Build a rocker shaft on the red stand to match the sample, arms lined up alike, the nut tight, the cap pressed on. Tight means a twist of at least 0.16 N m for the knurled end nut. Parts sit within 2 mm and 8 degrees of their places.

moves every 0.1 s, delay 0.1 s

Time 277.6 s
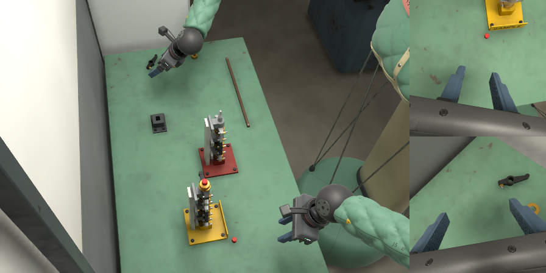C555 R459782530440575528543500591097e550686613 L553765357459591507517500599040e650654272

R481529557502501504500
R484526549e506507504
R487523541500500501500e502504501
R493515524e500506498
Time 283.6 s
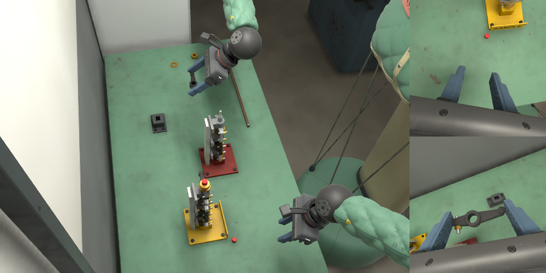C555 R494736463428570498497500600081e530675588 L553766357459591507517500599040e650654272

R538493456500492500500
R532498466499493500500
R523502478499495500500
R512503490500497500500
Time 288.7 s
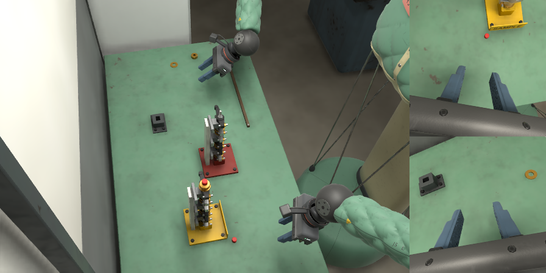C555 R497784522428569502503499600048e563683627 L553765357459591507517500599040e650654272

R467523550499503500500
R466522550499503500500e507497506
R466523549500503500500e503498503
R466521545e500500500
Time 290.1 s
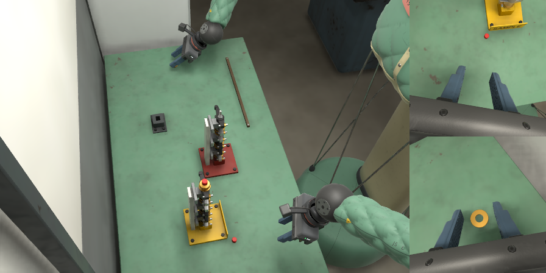C555 R472802556428570506508500600048e569683631 L553765357459591507517500599040e650654272

hold
R501498499
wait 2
R501499500
R501501500
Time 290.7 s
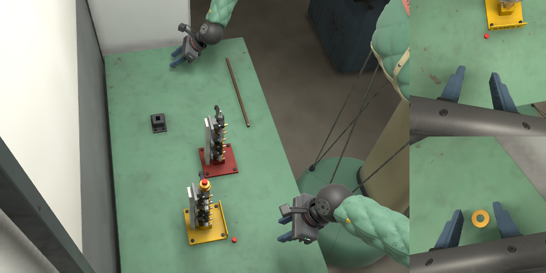C555 R472802555428570506508500600048e569683631 L553765357459591507517500599040e650654272

R501504500
R501505500
R501504499
R501503499
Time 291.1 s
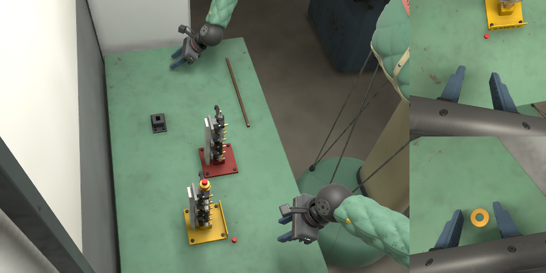C555 R472804555428570506508500600048e568684630 L553765357459591507517500599040e650654272

R502502500
R502502501
R501501501
R501501500
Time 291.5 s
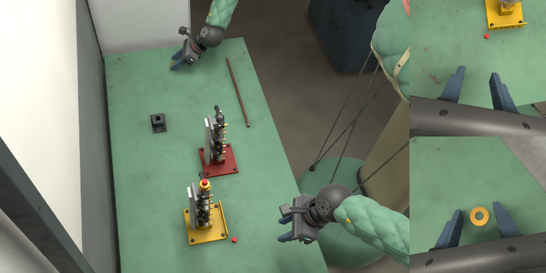C555 R472806555428570506508500600048e568685630 L553765357459591507517500599040e650654272

R501501500
R501501500
R501498500
hold
hold
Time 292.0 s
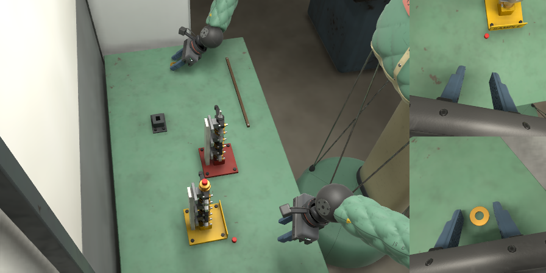C555 R472806555428569506508500600048e568685630 L553765357459591507517500599040e650654272

hold
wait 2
R501499500500500500475
hold
hold
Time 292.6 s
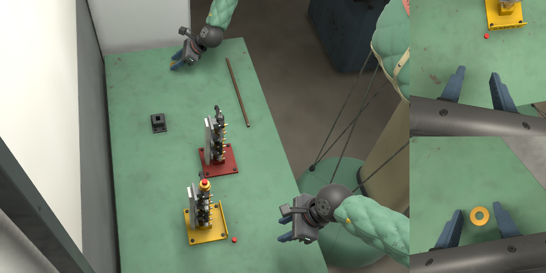C555 R472806555428570506508500600048e568685630 L553765357459591507517500599040e650654272

hold
hold
hold
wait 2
R501490501
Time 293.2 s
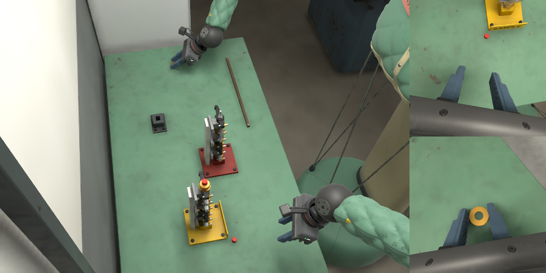C555 R472806555428570506508500600031e568685630 L553765357459591507517500599040e650654272

R501481500
R501474498
R502469492
R504462481500499500500
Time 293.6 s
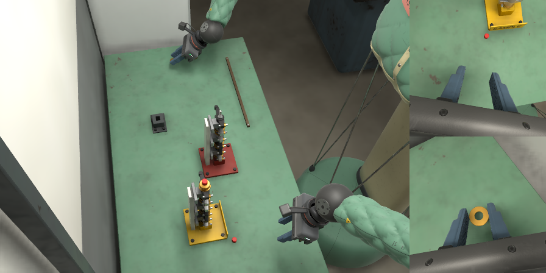C555 R472798555428570506508500600031e570682632 L553765357459591507517500599040e650654272

R506457468500497500500
R509454457500496501500e488489493
R511455453500497501500e483489489
R512457451500497500500
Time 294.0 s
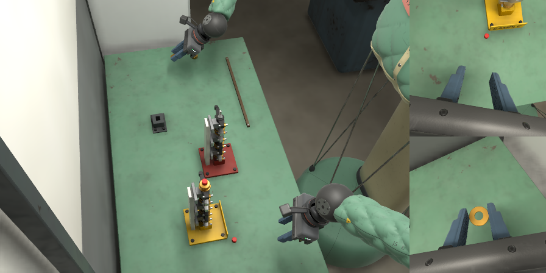C555 R475779538428569502504500600031e567675632 L553765357459591507517500599040e650654272

R514460450500497499500
R516461448500496500500
R516463448500496500500
R517464446500496500500e471495474
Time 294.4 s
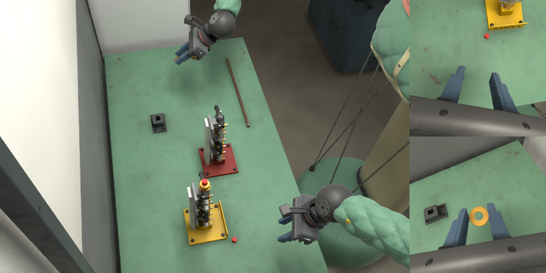C555 R481763517428569499499500600031e560673626 L553765357459591507517500599040e650654272

R518467446500496500500e469494471
R519468445500496500504e468496467
R520470446500497500500e468497466
R521471446500497500500e467498461
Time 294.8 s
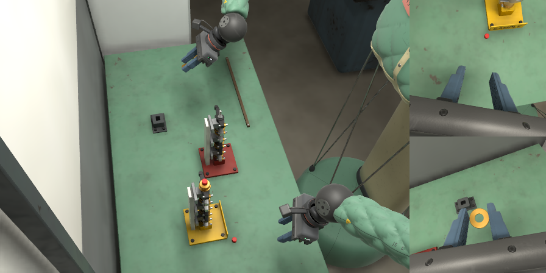C555 R488750494428570495493500600031e548671614 L553765357459591507517500599040e650654272

R523473446500496500500e468498459
R524474444500496500500e467498455
R525476443500496500500e467499450
R526479444500497500500e469503449
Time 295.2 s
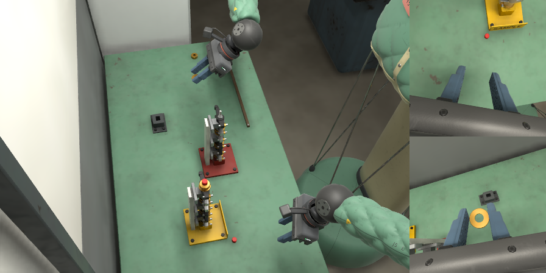C555 R498740470429570492488500599031e535670597 L553766357459591507517500599040e650654272

R527482445500497500500e471503445
R529486445499497500500e473503444
R529489449499497500500
R524494459500497500500
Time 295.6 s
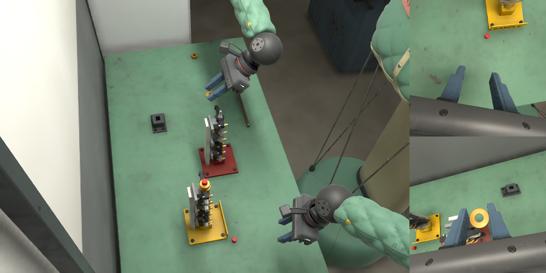C555 R508734447429570488484500599031e523671575 L553766357459591507517500599040e650654272

R518499470
R510502486
R504501496
R501500501
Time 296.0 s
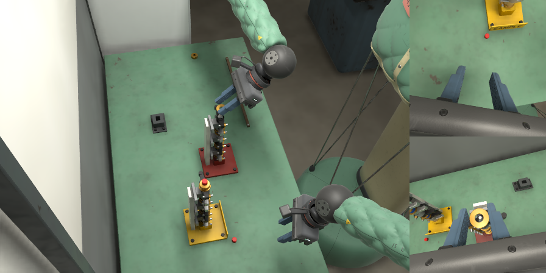C555 R513734439429570488482500598031e520673565 L553765357459591507517500599040e650654272

hold
hold
hold
hold
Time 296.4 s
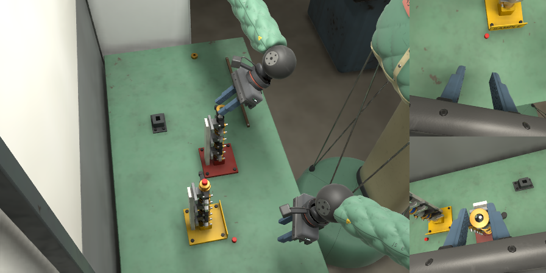C555 R513735438429570487482500598031e520673565 L553765357459591507517500599040e650654272

hold
R501499503
hold
hold
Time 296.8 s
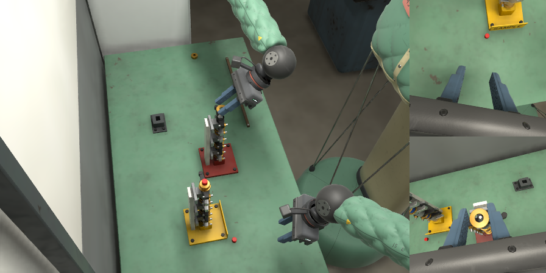C555 R513735439429570487482500598031e520673565 L553765357459591507517500599040e650654272

hold
hold
R499500501
R498502501
R499505501
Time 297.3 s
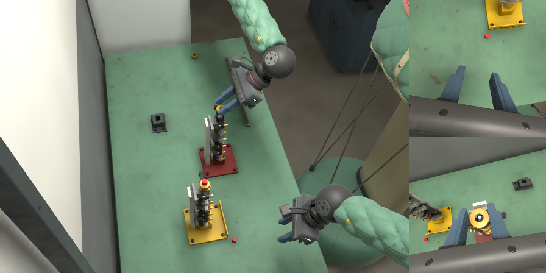C555 R513735439429570488482500598031e520673565 L553765357459591507517500599040e650654272

R500507501
R501510501
R501512501
R501512502
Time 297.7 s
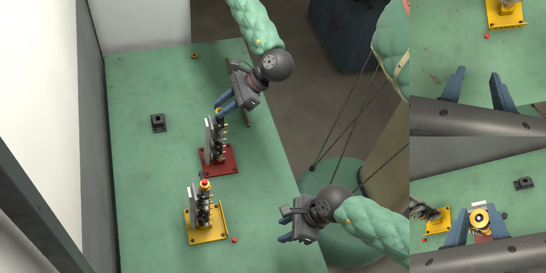C555 R512738439429570488482500598031e521675565 L553765357459591507517500599040e650654272

R501509502
R501506502
R501503501500500501513
R501501501
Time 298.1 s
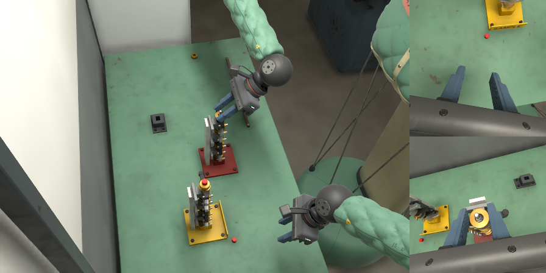C555 R512743439429570487482500598031e521677565 L553765357459591507517500599040e650654272

hold
hold
hold
hold
R508491503
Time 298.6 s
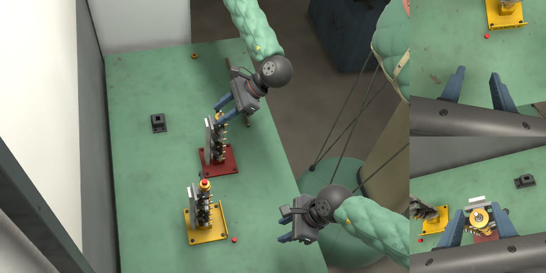C555 R512743439429569488482500598044e521678565 L553765357459591507517500599040e650654272

R516484504
R518482507500500499500
R516486513500500497500
R510492527501500494500
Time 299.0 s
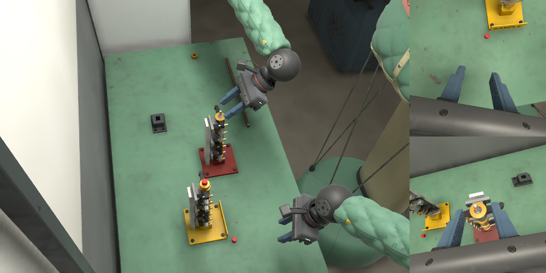C555 R518738441430570488482500598044e521676567 L553765357459591507517500599040e650654272

R505498543501500491500
R499504555502502490500e521490555
R494508562502506488500e525489558
R490511563501515488500e525495551
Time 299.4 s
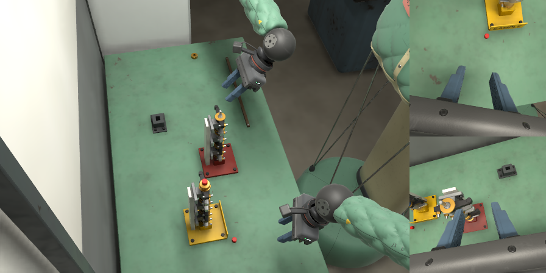C555 R518739462440580492486500599044e530671589 L553765357459591507517500599040e650654272

R489512561500522488500e524501541
R488513559500527488500e522503534
R487514560499530488500e523502533
R487515561498533488500
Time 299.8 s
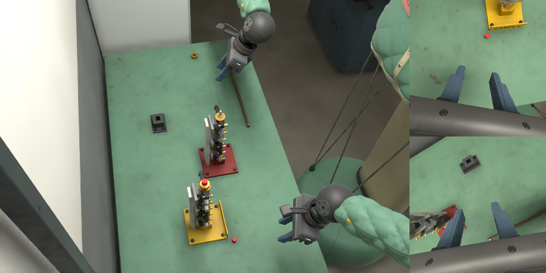C555 R513745487455589509522501598044e541672605 L553766357459591507517500599040e651654272

R487516561496533489500
R487516559495533490500
R487517559494534491500
R486518558493535492500e528501528
